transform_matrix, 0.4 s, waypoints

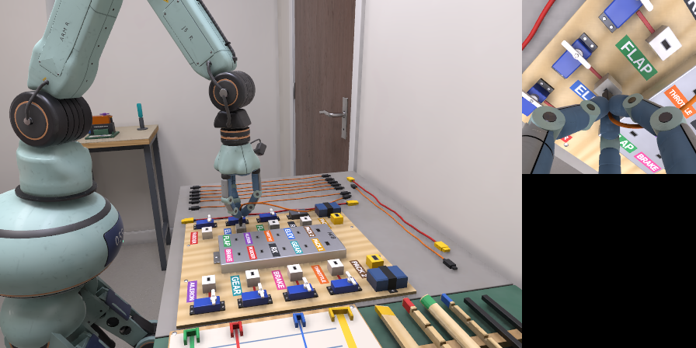R 361 -149 63, 0 0 -100, 29 -96 0, 1, tips 0 -8 147, 8 3 147, -7 5 147. Base. Camera 302 -831 367, 15 94 -31, 98 -17 -4
matrix: 0.957 0.289 -0.001 0.361 0.289 -0.957 0.003 -0.149 0.000 -0.003 -1.000 0.063; gripper: 0.001; thumb: 0.000 -0.008 0.147; index: 0.008 0.003 0.147; middle: -0.007 0.005 0.147
base: 0.000 0.000 0.000

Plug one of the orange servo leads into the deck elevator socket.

matrix: 0.914 0.407 -0.001 0.359 0.407 -0.914 0.001 -0.146 -0.001 -0.002 -1.000 0.059; thumb: 0.000 -0.006 0.146; index: 0.006 0.004 0.146; middle: -0.006 0.001 0.145
base: -0.001 0.000 0.000
